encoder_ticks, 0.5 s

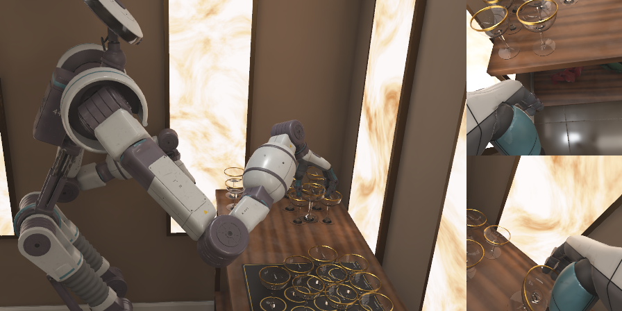R joints 62 40 -34 114 31 -91 45, 735 -222 950, 0 1 -100, 100 -9 0, 74, tips 22 12 153, 30 107 155, 6 106 155. L joints 5 14 4 136 24 -104 23, 365 209 747, -42 -26 -87, -89 -8 46, 119, tips 21 14 152, 30 -130 154, 6 -130 154. Torso joints 468. Base. Camera -86 -1654 1732, 32 87 -38, 94 -33 4
2753,2509,1665,3343,2405,1015,2557,74,22,12,153,30,107,155,6,106,155,2106,2209,2090,3600,2322,869,2314,119,21,14,152,30,-130,154,6,-130,154,468,0,0,2048

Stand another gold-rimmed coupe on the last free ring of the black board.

2712,2553,1712,3262,2345,1033,2647,59,22,22,153,30,100,155,6,102,155,2106,2210,2089,3601,2322,867,2314,119,21,13,152,30,-130,154,6,-130,154,467,0,0,2048
